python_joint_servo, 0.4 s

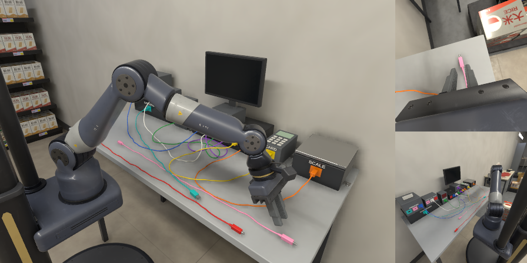R joints 64 51 55 -14 48 30, 317 -626 67, 3 -46 -89, -100 -4 -1, 22. Torso joints 437. Base. Camera -183 -790 551, 66 61 -44, 67 -74 0
arm.servo_j([1.123, 0.898, 0.968, -0.239, 0.840, 0.528])
arm.gripper.move(0.022)
torso.move(0.437)
base.move(0.000, 0.000, 0.000)

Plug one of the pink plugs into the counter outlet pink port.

arm.servo_j([1.128, 0.956, 0.905, -0.254, 0.841, 0.546])
